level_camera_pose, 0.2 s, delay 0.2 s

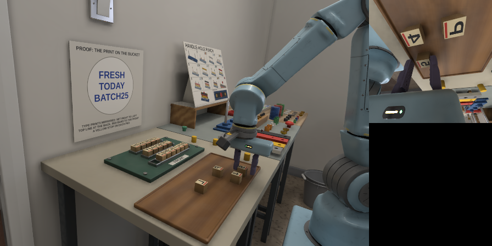R 171 261 577, 0 100 0, -85 0 53, 35. Camera 291, 2 25 97, 100 -8 0
R543565394500600500415500553035

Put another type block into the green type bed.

R543565394500600500415500553021
